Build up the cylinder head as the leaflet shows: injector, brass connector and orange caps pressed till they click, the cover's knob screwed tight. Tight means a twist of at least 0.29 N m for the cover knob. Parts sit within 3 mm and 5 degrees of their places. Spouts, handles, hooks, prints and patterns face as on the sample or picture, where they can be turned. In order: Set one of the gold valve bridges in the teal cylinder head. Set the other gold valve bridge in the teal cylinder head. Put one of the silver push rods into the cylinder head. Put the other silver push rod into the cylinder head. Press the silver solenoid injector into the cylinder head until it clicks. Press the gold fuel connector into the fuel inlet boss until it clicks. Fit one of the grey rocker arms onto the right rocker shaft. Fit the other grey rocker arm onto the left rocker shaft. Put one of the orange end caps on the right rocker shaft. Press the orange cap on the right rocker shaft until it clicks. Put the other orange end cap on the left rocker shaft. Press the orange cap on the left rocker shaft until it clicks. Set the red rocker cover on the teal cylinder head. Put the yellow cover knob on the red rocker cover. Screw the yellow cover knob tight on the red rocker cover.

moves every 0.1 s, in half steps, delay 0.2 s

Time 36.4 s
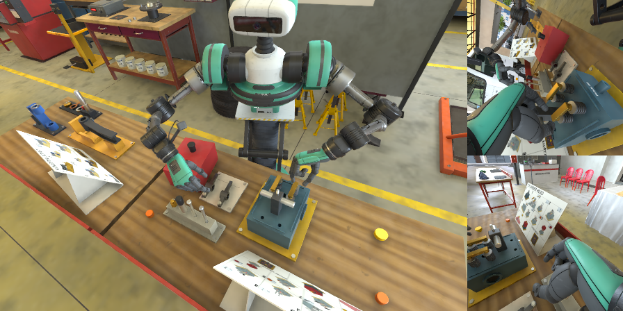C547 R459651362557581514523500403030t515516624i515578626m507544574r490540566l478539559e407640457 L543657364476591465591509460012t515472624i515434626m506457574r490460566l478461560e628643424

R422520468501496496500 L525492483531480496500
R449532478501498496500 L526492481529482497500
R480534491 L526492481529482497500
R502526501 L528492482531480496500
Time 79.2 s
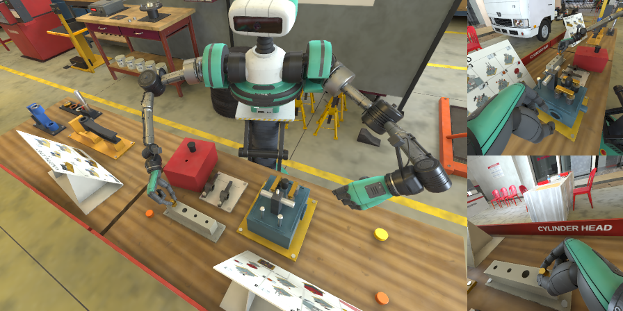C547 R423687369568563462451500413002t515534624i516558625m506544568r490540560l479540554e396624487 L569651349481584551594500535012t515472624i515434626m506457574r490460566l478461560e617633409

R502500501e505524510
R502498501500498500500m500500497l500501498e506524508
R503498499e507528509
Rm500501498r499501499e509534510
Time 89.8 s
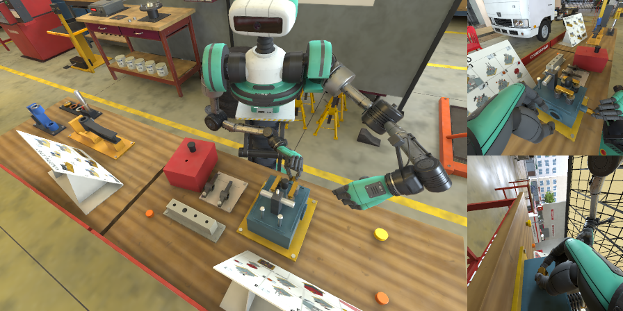C547 R546693394492559420580456459003t519534624i516557625m507545562r490543556l478542550e460685490 L569651349481584551594500535012t515472624i515434626m506457574r490460566l478461560e617633409

hold
hold
R500498500
Rt500517494
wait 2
Rt501516494i503485494
R498500499t500508498i501493498
R494502498t499500500i499500500
R495502496t499499500i499501500
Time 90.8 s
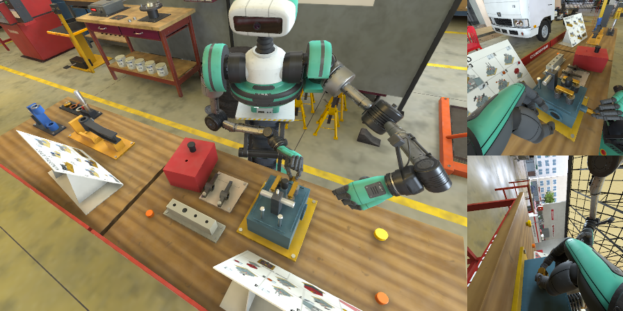C547 R546693394492559420580456459003t519533624i517557625m507545562r490543556l478542550e460685490 L569651349481584551594500535012t515472624i515434626m506457574r490460566l478461560e617633409

Rt500498500i500501500
Rt500497500i500501500
Ri500501500
hold
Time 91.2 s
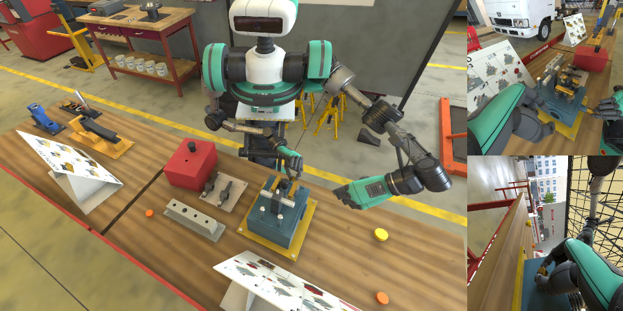C547 R546693394492559419580456460006t519531624i516560625m507545562r490543556l478542550e459685490 L569651349481584551594500535012t515472624i515434626m506457574r490460566l478461560e617633409

Rt499498500i499501499
hold
Rt499498500i499501500
Ri500501500
Rt496500500i499504501m500498512r500497510l501497509
Rt497505499i500499500m500498507r500498506l501498506
R501498509t498501500i500502501m500499506
R508492524t498489501i499513502m499500502r500500502l500500502
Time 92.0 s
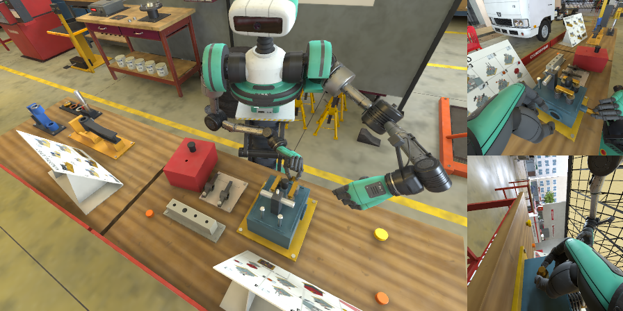C547 R546693394492559420580456459007t517530624i516561624m507543570r490540562l479539556e459685490 L569651349481584551594500535012t515472624i515434626m506457574r490460566l478461560e617633409

R510480533503502499500t498476501i499524501l500499503
R502464530508506494500t499474500i499525500m500500502
R480442508515510488500t500482500i500517499m500500502r500500502
R456428476523512483500m500501502
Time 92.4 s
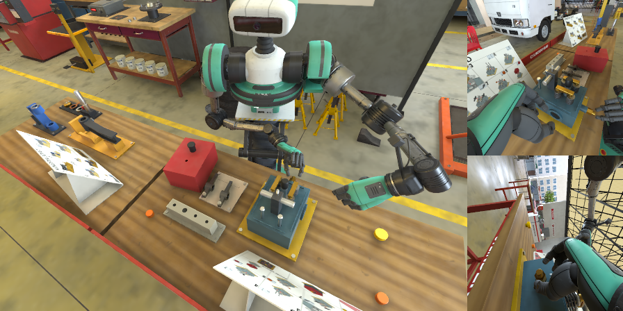C547 R546689400491561421578455457036t515512625i515582626m506543572r490540564l479539559e461685494 L569651349481584551594500535012t515472624i515434626m506457574r490460566l478461560e617633409

R439420455526514481500
R435418449528514482500e498502429
R436420452528516480500e480494402
R433426455528516480500e465484388
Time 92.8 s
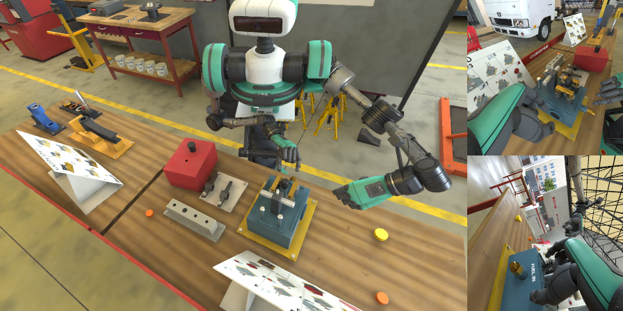C547 R535674393494575434568455442048t515503625i515590625m506544574r490541566l479539560e461686485 L569651349481584551594500535012t515472624i515434626m506457574r490460566l478461560e617633409

R430436458528516480500e460476397
R429448462528516480500e465474420
R427462468528516480500e479482452
R426478476528514480500
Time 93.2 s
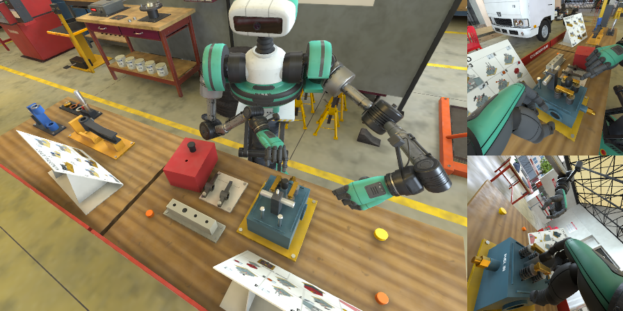C547 R521661385500587451554459426048t515503625i515590625m506544574r490541566l479539560e453681465 L569651349481584551594500535012t515472624i515434626m506457574r490460566l478461560e617633409

R424496482528514480500
R421510485528516480500
R417526488528516480500
R415540493528516480500
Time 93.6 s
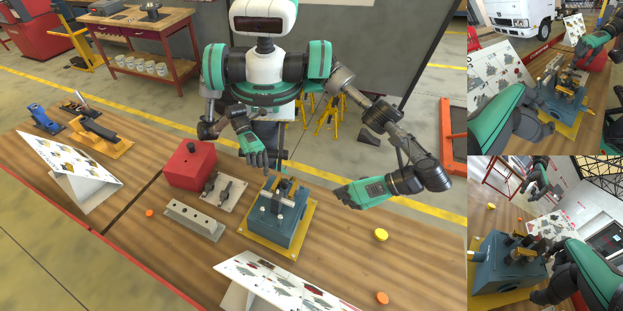C547 R505659382509595470540469414048t515503625i515590625m506544574r490541566l479539560e451680463 L569651349481584551594500535012t515472624i515434626m506457574r490460566l478461560e617633409

R413554499528514482500
R412562503526514481500
R411566505526516481500
R411568505528516482500e493504538
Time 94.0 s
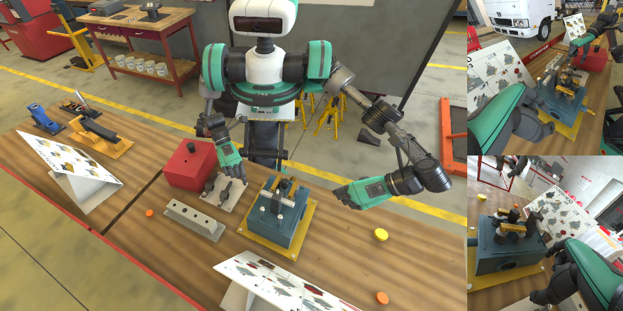C547 R487670382521597488527483405048t515503625i515590625m506544574r490541566l479539560e447681471 L569651349481584551594500535012t515472624i515434626m506457574r490460566l478461560e617633409

R422570504525512483500
R441572505520510486500
R465562503513508492500
R487548502
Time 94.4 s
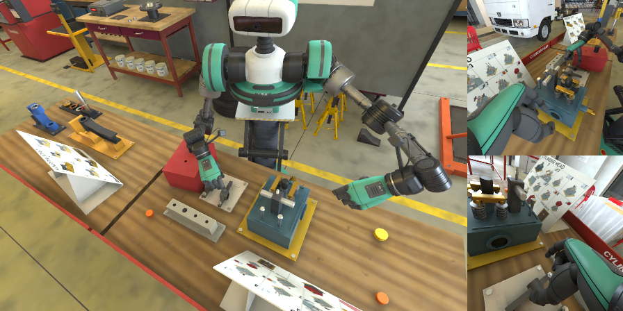C547 R472685383534594503517497401048t515503625i515590625m506544574r490541566l479539560e445682479 L569651349481584551594500535012t515472624i515434626m506457574r490460566l478461560e617633409

R499530502
hold
hold
hold
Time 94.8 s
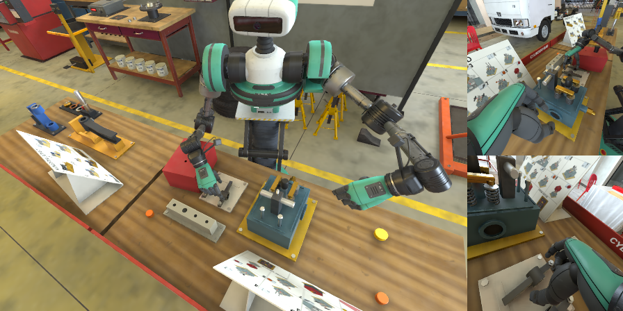C547 R470692383535594505515500401048t515503625i515590625m506544574r490541566l479539560e446682481 L569651349481584551594500535012t515472624i515434626m506457574r490460566l478461560e617633409

Re478494503
Re440478506
Re414464508
Re409452506
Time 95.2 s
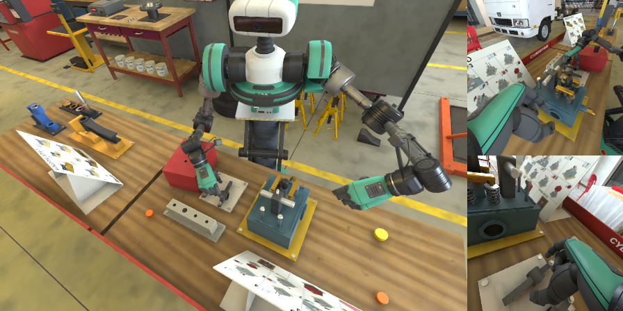C547 R470692383534594505515500401048t515503625i515590625m506544574r490541566l479539560e444682482 L569651349481584551594500535012t515472624i515434626m506457574r490460566l478461560e617633409

Re412446503
R498500499e418440498
Re425438495
R497500501e432434493
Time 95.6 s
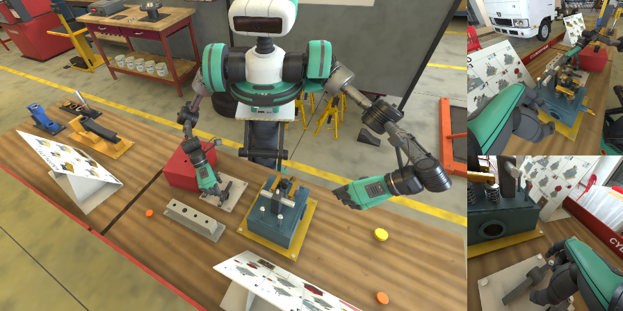C547 R470692383534594505515500401048t515503625i515590625m506544574r490541566l479539560e426672483 L569651349481584551594500535012t515472624i515434626m506457574r490460566l478461560e617633409

Re440432489
Re447434488
Re457436485
R498500499501502498500e463438485
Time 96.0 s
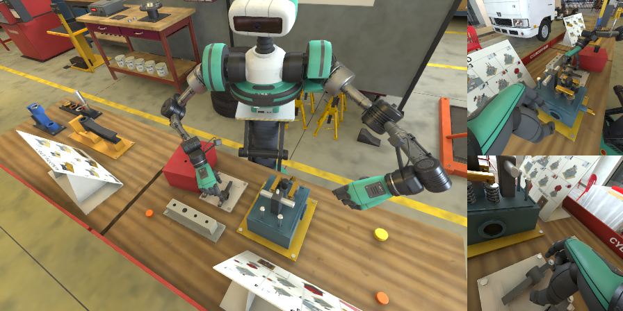C547 R470692383534594505515499401048t515503625i515590625m506544574r490541566l479539560e409655480 L569651349481584551594500535012t515472624i515434626m506457574r490460566l478461560e617633409

R498498499e469442485
Re476448485
R497498501e479450486
Re486464491
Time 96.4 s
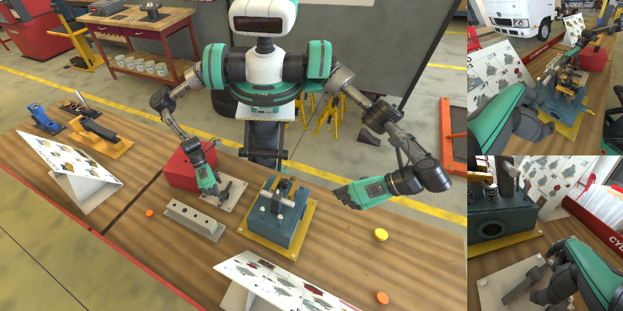C547 R470692383535594505515500401048t515503625i515590625m506544574r490541566l479539560e402643476 L569651349481584551594500535012t515472624i515434626m506457574r490460566l478461560e617633409

hold
hold
hold
R509526499t500504500i500494500
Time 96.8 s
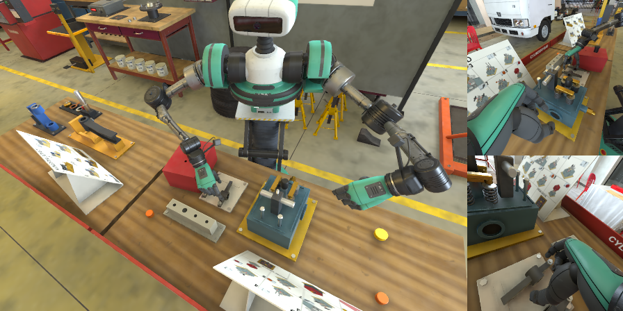C547 R470692383535594505515500401048t515503625i515590625m506544574r490541566l479539560e400638475 L569651349481584551594500535012t515472624i515434626m506457574r490460566l478461560e617633409

R513550498498498499500t500509500i500489500
R513550500t500511500i500487500
R508534503t500510500i500488500
R504516501t500510500i500489500
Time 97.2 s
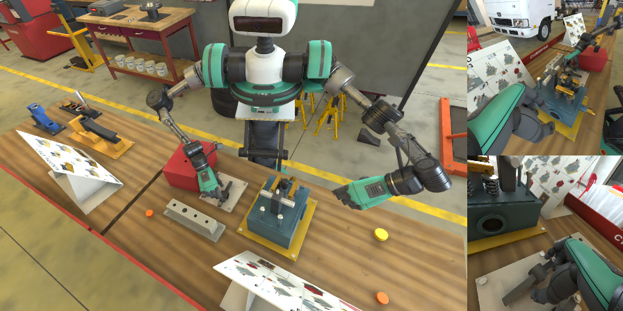C547 R472700383535593505516499401036t515511625i515580625m506544574r490541566l479539560e402642474 L569651349481584551594500535012t515472624i515434626m506457574r490460566l478461560e617633409

Rt500509500i500495500
R500500500t500509500i500501500
Rt501506498i501490498m500500499r500500499l500500499
Rt502516496i503479495m500500497r500500497l501500497
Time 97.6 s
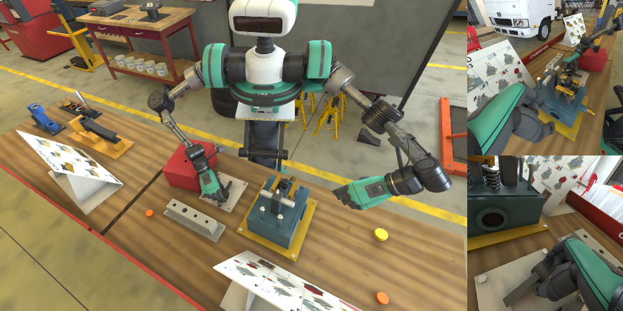C547 R473702383535593505516499401025t515519625i515574626m506544574r490541566l479539560e403643474 L569651349481584551594500535012t515472624i515434626m506457574r490460566l478461560e617633409

Rt502523493i504469490
Ri504473491m500500497r500500497
Rt502528493i504471491m500500497r500500497l501501497
R499496502t502528492m500500497
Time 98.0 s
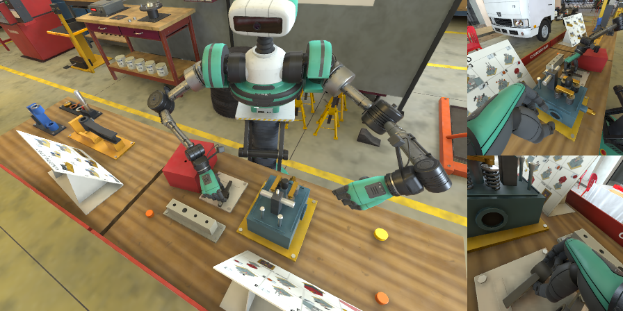C547 R473702383535593505516499401023t515519624i516570625m506544571r490540563l479539557e403643474 L569651349481584551594500535012t515472624i515434626m506457574r490460566l478461560e617633409

R500482500i502472491m500500497r500500497
R503466497t503530492i501472490m500500497r500500497l500500498
R512446489500502500500
R525432483500504500500t504530492i504471490m500500497r500501497l500500498
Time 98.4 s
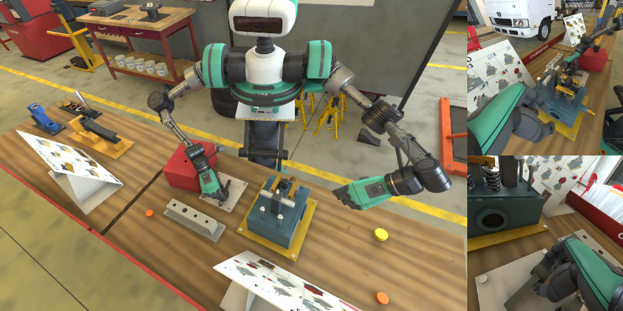C547 R473699383535594505516499401023t514519624i515570625m506544567r490540559l479540554e402642474 L569651349481584551594500535012t515472624i515434626m506457574r490460566l478461560e617633409

R542424472500506500500t504529492i503472491m500500497l500501498
R555426464500508500500t504528493i503473492
R559426459500508500500t504527493i504475492m500501498r499501499
R561426460500508500500t503524494i504477493l500501499e534510427
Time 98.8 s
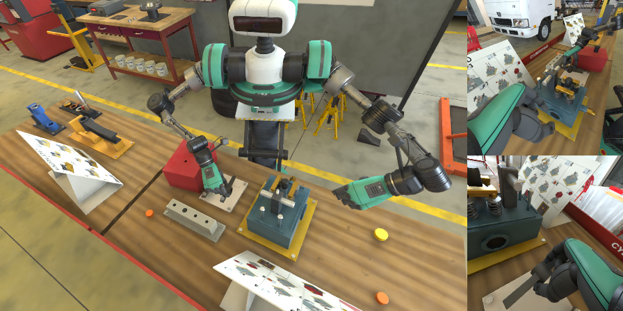C547 R481685378535594503511499401023t515519624i514569625m506544564r490541557l479540552e405644466 L569651349481584551594500535012t515472624i515434626m506457574r490460566l478461560e617633409

R560426462500510500500t502521496i503480495r499502499e537504424
R558428461500510500500t501518496i503483495e541500425
R555436464498508499500t501517497i503484496
R552446467498506499500t501516497i503485496
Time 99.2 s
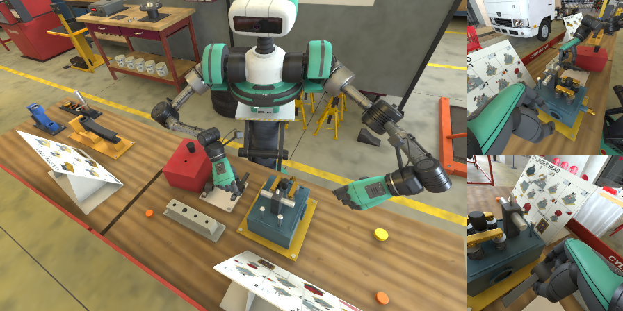C547 R493670369535594501505500400024t516518625i514570626m506545562r490543556l478541551e413646451 L569651349481584551594500535012t515472624i515434626m506457574r490460566l478461560e617633409

R543468475t501518497i503483496
R530484481500502500500t502523495i503479494
R516494491t502526494i503476493
Ri503476492
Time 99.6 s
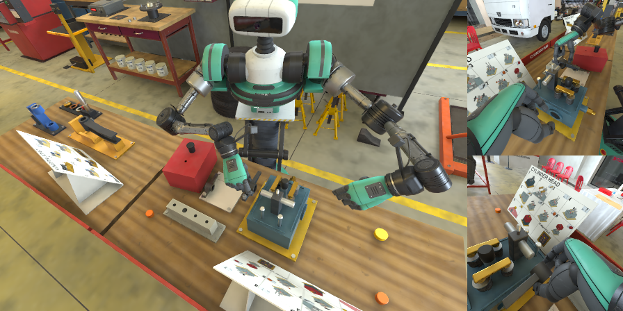C547 R503662364535594500502499400024t515518625i516570626m506545562r490543556l478541551e421645440 L569651349481584551594500535012t515472624i515434626m506457574r490460566l478461560e617633409

R499498502
Rt502525494i503476493
R500498500
R508496494499502502500
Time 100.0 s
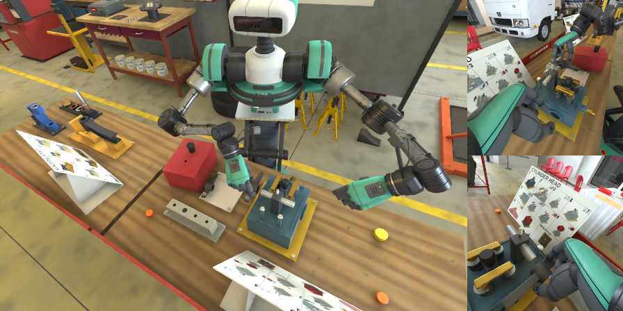C547 R503662363535594500502499400024t515518625i516569626m506545562r490543556l478541551e422646440 L569651349481584551594500535012t515472624i515434626m506457574r490460566l478461560e617633409

R517494489497506501500
R519496490t502524495i502477493
R513498494500502500500t502522495i502479494
R510496495
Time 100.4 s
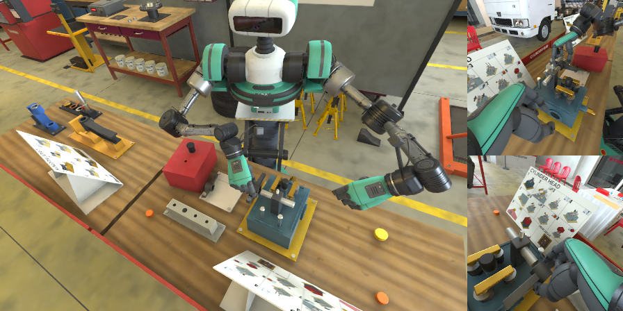C547 R506662361535594498499498400024t515518625i515570626m506545562r490543556l478541551e424646438 L569651349481584551594500535012t515472624i515434626m506457574r490460566l478461560e617633409

R508496494t502520496i503481495
R505498498t502519496i503482495
R502498501
Ri503483495
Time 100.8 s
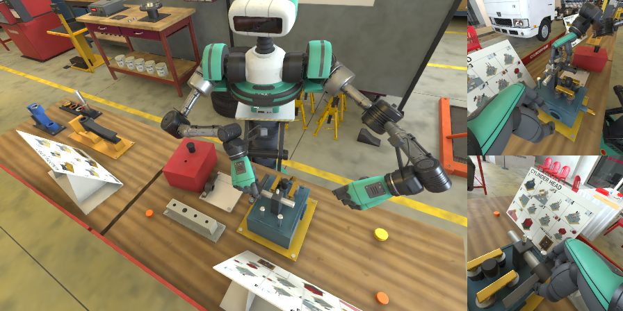C547 R508662360535594498499498400024t515518625i514570626m506545562r490543556l478541551e426646436 L569651349481584551594500535012t515472624i515434626m506457574r490460566l478461560e617633409

Ri503482495
R500498500
R508498494t502524494i503477493
R519496490t502526494i503476493
R524496487i503476492
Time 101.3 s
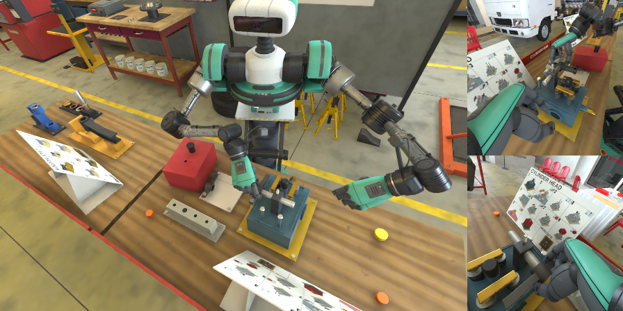C547 R508662360535594498499498400024t515518625i515570626m506545562r490543556l478541551e427646436 L569651349481584551594500535012t515472624i515434626m506457574r490460566l478461560e617633409

R524498487
R521498488t503525494i504477493
R519498490t503524495i504478494
R516498491t502523495
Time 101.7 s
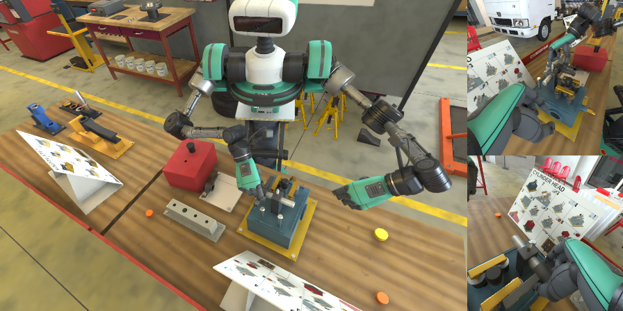C547 R512662358535594498499499400024t515518625i514569625m506545562r490543556l478541551e430646433 L569651349481584551594500535012t515472624i515434626m506457574r490460566l478461560e617633409

R511498493
R508498496
Ri502479494
R502498501500500500500
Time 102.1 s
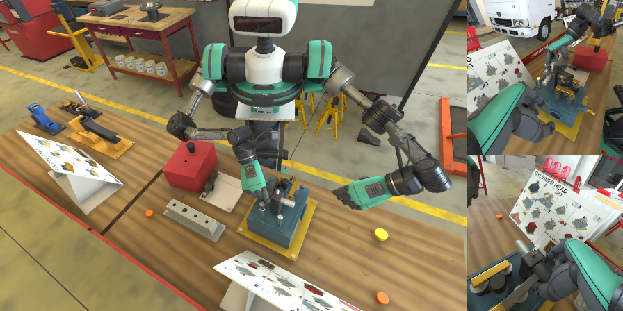C547 R516662356535594498499499400024t515518625i516569626m506545562r490543556l478541551e434646431 L569651349481584551594500535012t515472624i515434626m506457574r490460566l478461560e617633409

Rt502521495i503480494
R500500500t501516497i502485496
Rt501505499i501495499
Rt500499500i500501500
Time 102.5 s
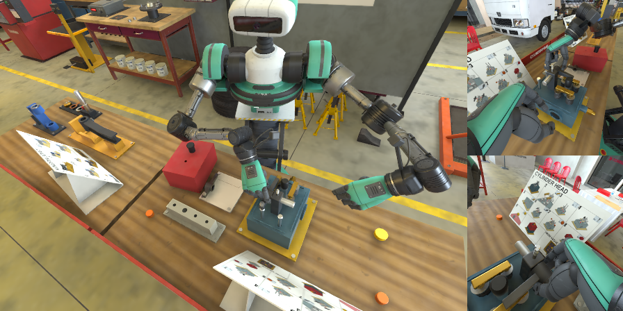C547 R516662356535594498499499400024t515518625i515569626m506545562r490543556l478541551e434646430 L569651349481584551594500535012t515472624i515434626m506457574r490460566l478461560e617633409

Ri500502500
Rt500499500i500502500
Rt500498500i500503500
Rt500496500i500508500m500500502r500499501l500499501
